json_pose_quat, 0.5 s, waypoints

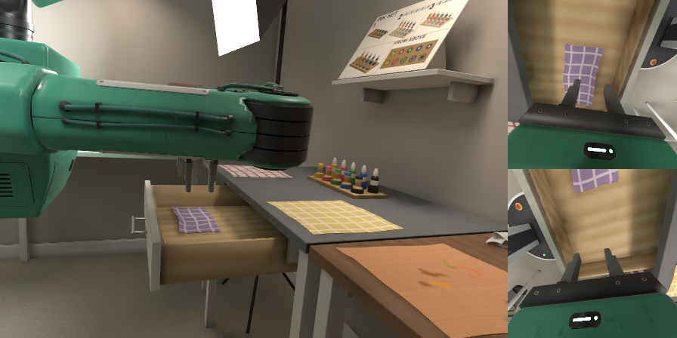R 435 19 850, -1 0 -100, 100 -1 -1, 46. L 436 203 849, -1 -1 -100, -100 2 1, 46. Base. Camera 281 -768 1040, 35 92 -17, 94 -34 8
{"right": {"position": [0.435, 0.019, 0.850], "rotation": [0.002, -0.711, -0.703, 0.003], "gripper": 0.046}, "left": {"position": [0.436, 0.203, 0.849], "rotation": [0.005, 0.700, -0.714, -0.001], "gripper": 0.046}, "base": [0.000, 0.000, 0.000]}

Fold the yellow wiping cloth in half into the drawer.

{"right": {"position": [0.591, -0.093, 0.851], "rotation": [0.006, -0.705, -0.710, 0.001]}, "left": {"position": [0.588, 0.092, 0.850], "rotation": [-0.001, 0.706, -0.708, -0.001]}}
